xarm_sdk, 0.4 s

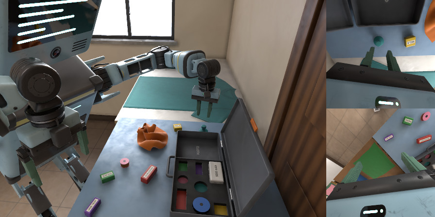R 412 -130 243, 0 0 -100, 0 100 0, 110. L 477 481 98, -1 0 -100, -97 -25 1, 35. Base. Camera 818 -294 603, -51 70 -50, 81 59 0
right.set_servo_cartesian([412.0, -130.3, 242.7, 180.0, 0.0, 180.0])
right.set_gripper_position(850)
left.set_servo_cartesian([477.4, 481.2, 97.7, 179.6, 0.3, -75.7])
left.set_gripper_position(267)
base.move(0.0, 0.0, 0.0)

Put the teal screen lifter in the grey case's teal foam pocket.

right.set_servo_cartesian([412.1, -130.3, 242.6, 180.0, 0.0, 180.0])
left.set_servo_cartesian([479.6, 482.9, 81.6, 179.6, 0.4, -75.7])
